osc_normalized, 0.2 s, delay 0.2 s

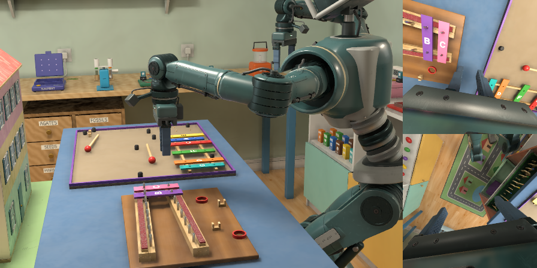R 339 -241 228, 0 0 -100, 0 100 0, 110. L 315 517 113, 1 1 -100, 70 -72 0, 31. Base. Camera -480 1554 505, 53 -80 -26, -84 -55 -2

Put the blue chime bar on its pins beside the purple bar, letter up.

[0.000, 0.000, 0.000, 0.000, 0.000, 0.000, -1.00, 0.165, -0.319, 0.002, 0.000, 0.000, 0.000, 0.44, 0.000, 0.000, 0.000]
